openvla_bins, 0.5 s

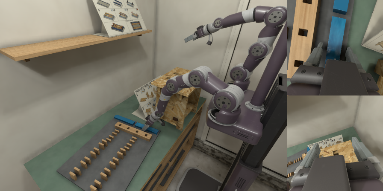R 348 -420 1096, -58 14 81, 73 -35 58, 94. L 20 251 1199, -43 62 66, 47 -47 75, 66. Base. Camera 1678, 0 -85 -52

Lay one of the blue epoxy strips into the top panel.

128 128 128 128 128 128 254 128 128 128 128 128 128 22 128 128 128
